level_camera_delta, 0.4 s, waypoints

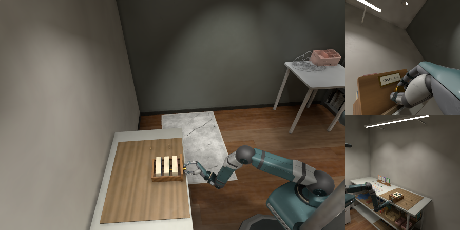R 27 1098 749, -100 2 -10, -9 -57 82, 15, tips 22 30 125, 20 63 125, 3 57 125. Base. Camera 1129, -4 64 76, 100 5 0

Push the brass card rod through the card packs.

R501500500500499500510t491495499i505504500m498506500 B500500500
